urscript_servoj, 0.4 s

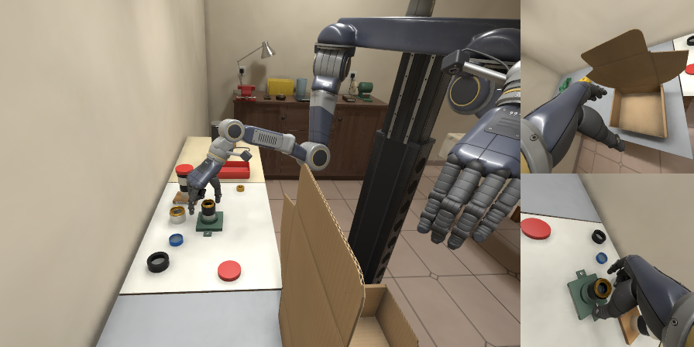R joints -24 24 42 89 -1 -74 -26, 552 -225 867, 0 0 -100, 99 11 0, 52, tips 15 1 124, 15 92 126, 6 44 74, -10 41 65, -21 40 59. L joints 68 75 -52 109 66 -98 26, 465 322 1144, 0 0 -100, -100 0 0, 96, tips 15 12 123, 21 -106 124, 4 -106 125, -13 -107 122, -28 -104 102. Torso joints 628. Base. Camera 846 393 1342, -56 -68 -47, -79 61 5
servoj([-0.4227, 0.4255, 0.7256, 1.5552, -0.0109, -1.2844, -0.4501]) # right
rq_move(117) # right
set_thumb([0.015, 0.001, 0.124]) # right
set_index([0.015, 0.092, 0.126]) # right
set_middle([0.006, 0.044, 0.074]) # right
set_ring([-0.010, 0.041, 0.065]) # right
set_little([-0.021, 0.040, 0.059]) # right
servoj([1.1917, 1.3062, -0.9059, 1.9077, 1.1565, -1.7110, 0.4501]) # left
rq_move(0) # left
set_thumb([0.015, 0.012, 0.123]) # left
set_index([0.021, -0.106, 0.124]) # left
set_middle([0.004, -0.106, 0.125]) # left
set_ring([-0.013, -0.107, 0.122]) # left
set_little([-0.028, -0.104, 0.102]) # left
set_torso([0.628])
set_base([0.000, 0.000, 0.0000])

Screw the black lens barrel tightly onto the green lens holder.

servoj([-0.4596, 0.3910, 0.7230, 1.5908, -0.0167, -1.2820, -0.3980]) # right
rq_move(185) # right
set_thumb([0.015, 0.020, 0.124]) # right
set_index([0.015, 0.075, 0.126]) # right
set_middle([0.006, 0.043, 0.074]) # right
set_little([-0.022, 0.040, 0.058]) # right
servoj([1.1910, 1.3061, -0.9064, 1.9066, 1.1559, -1.7105, 0.4499]) # left
set_base([0.000, 0.000, -0.0002])
